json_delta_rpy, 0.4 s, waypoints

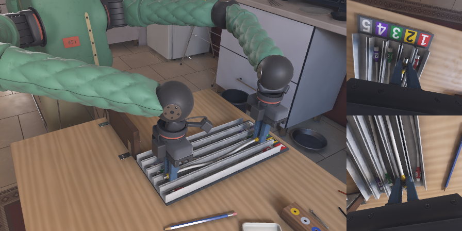R 920 -183 44, 0 0 -100, 98 -22 0, 11. L 988 114 46, 0 0 -100, 98 -22 0, 11. Camera 1296 -544 565, -60 58 -55, 69 73 2

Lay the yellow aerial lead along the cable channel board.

{"right": {"position": {"x": 0.2, "y": 0.4, "z": -0.4}, "rotation": {"roll": 0.0, "pitch": -0.1, "yaw": 0.0}, "grip": 0.24}, "left": {"position": {"x": 0.1, "y": -0.3, "z": -0.5}, "rotation": {"roll": 0.0, "pitch": 0.1, "yaw": 0.0}, "grip": 0.24}}
